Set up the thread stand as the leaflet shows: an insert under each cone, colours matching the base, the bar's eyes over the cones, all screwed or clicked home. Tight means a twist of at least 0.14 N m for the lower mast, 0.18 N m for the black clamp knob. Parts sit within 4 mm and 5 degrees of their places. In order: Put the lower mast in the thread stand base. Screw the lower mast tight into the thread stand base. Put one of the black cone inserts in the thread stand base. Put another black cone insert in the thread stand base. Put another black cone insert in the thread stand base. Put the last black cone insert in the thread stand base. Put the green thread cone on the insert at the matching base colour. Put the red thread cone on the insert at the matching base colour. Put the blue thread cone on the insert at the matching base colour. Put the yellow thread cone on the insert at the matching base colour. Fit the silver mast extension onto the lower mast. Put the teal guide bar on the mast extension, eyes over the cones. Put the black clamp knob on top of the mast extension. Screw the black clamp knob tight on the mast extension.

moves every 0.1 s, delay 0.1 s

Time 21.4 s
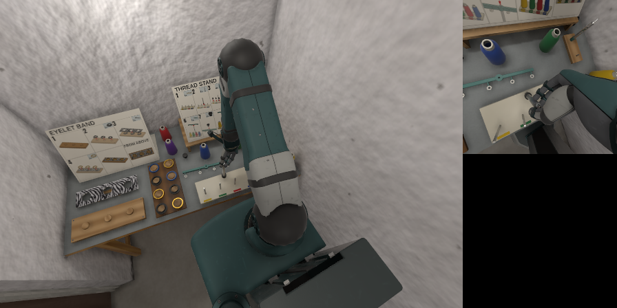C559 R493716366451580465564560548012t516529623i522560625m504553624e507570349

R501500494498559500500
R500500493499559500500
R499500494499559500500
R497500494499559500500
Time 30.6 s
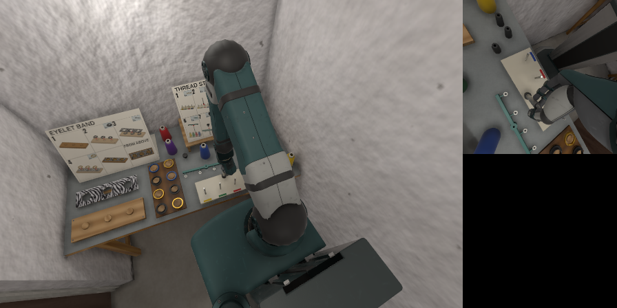C559 R493716364463580547550560437021t515525624i521564626m504558625e499569346

Ri500503500m500508500
Rt500501500m500503500
R501500502500487500500t500504500i500499500
R503500504500463500500
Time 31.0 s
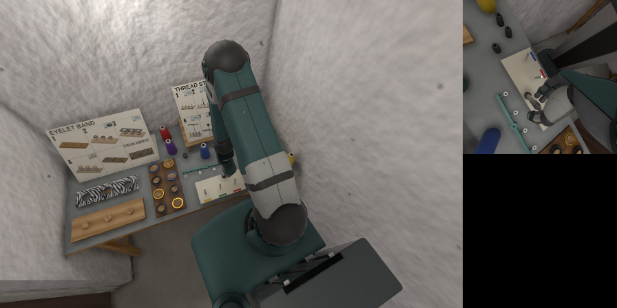C559 R493716364462580546551560438030t515522624i521568626m504568625e500569346

R504500505500446500500t500503500
R503500506500441500500
R501500507500441500500
R499500506500441500500
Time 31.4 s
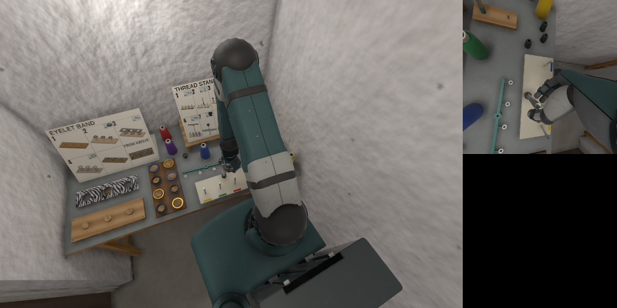C559 R493716365440580505580560492027t515526624i521567626m504568625e505570348

R498500506500440500500
R497500506501440500500
R496500505501441500500
R495500503500441500500
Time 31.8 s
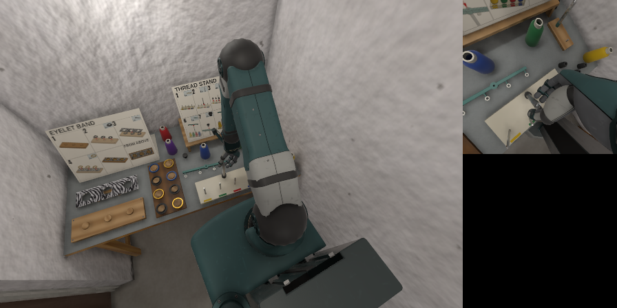C559 R492716366458580457556560557026t515526624i521567626m504568625e507571350

R494499502500440500500
R494499501500441500500
R494500500500441500500
R494500498500441500500
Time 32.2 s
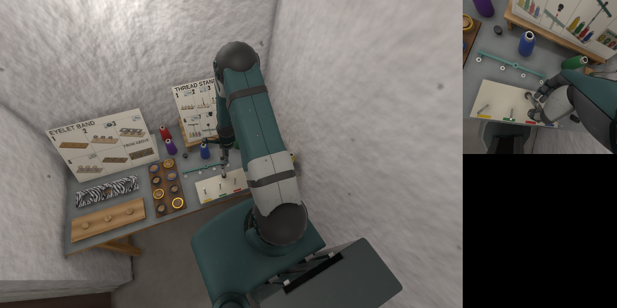C559 R492716366507580440491560579026t515526624i521567626m504568625e503573349

R494500497500441500500
R496500495500441500500
R497500495500440500500
R498500494500441500500
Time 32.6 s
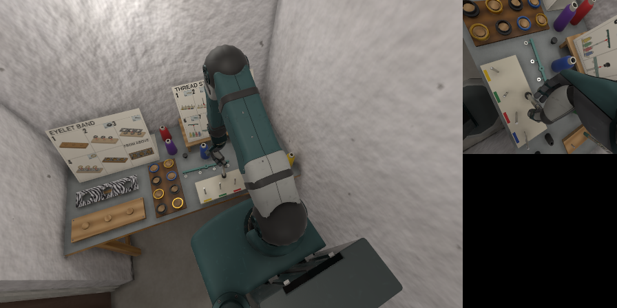C559 R492716365551580468432560543026t515526624i521567626m504568625e497573347

R499500494500441500500
R500500494500441500500
R502500494500441500500
R503500494500441500500
